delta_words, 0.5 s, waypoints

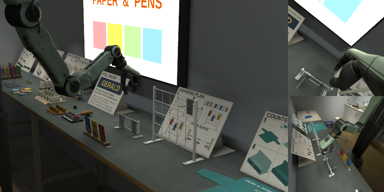R -74 543 2240, -1 100 0, 82 1 57, 16, tips 19 31 149, 20 81 150, 8 52 89, -13 49 80. Base. Camera 796, 0 25 97, 100 -1 0

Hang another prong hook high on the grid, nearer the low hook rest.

R left 47 down 115 away 71 tipaway 0 close 1t500500500i500500500m500500500r500500500
